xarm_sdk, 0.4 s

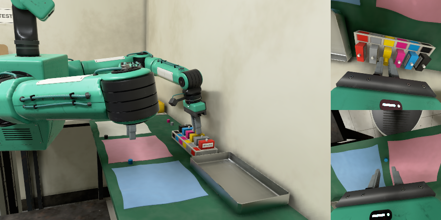R 400 -99 111, 0 0 -100, -23 97 0, 34. L 663 29 78, 18 2 -98, -22 97 -2, 15. Base. Camera 409 -997 428, 12 96 -25, 99 -11 2
right.set_servo_cartesian([400.3, -99.2, 111.0, 180.0, 0.0, -166.8])
right.set_gripper_position(264)
left.set_servo_cartesian([663.3, 28.8, 77.9, -178.8, 10.5, -167.0])
left.set_gripper_position(115)
base.move(0.0, 0.0, 0.0)

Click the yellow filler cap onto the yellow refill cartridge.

right.set_servo_cartesian([400.3, -99.0, 110.9, 180.0, 0.0, -166.8])
left.set_servo_cartesian([663.3, 28.8, 77.7, -178.8, 10.5, -167.0])
left.set_gripper_position(231)
base.move(0.1, 0.1, 0.0)
